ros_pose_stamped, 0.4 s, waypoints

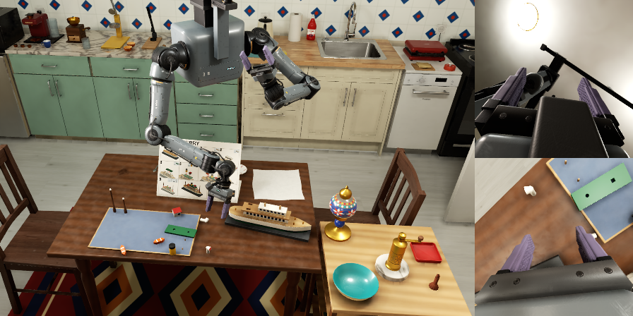R 466 -242 121, 17 -37 -91, -91 -42 0, 74. L 384 -10 795, -13 -45 88, 78 50 37, 94. Base. Camera 1710 -924 1379, -70 44 -56, 53 85 1
right_pose: {position: {x: 0.4664, y: -0.2419, z: 0.1206}, orientation: {x: 0.823, y: -0.528, z: 0.176, w: 0.111}}
right_gripper: {position: 0.0740}
left_pose: {position: {x: 0.3839, y: -0.0099, z: 0.7946}, orientation: {x: 0.235, y: 0.047, z: -0.440, w: 0.865}}
left_gripper: {position: 0.0940}
base: {forward: 0.0000, left: 0.0000, turn_left: 0.000}

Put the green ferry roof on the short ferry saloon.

right_pose: {position: {x: 0.4350, y: -0.3024, z: 0.1026}, orientation: {x: 0.666, y: -0.712, z: 0.152, w: 0.161}}
base: {forward: 0.0000, left: 0.0002, turn_left: 0.000}
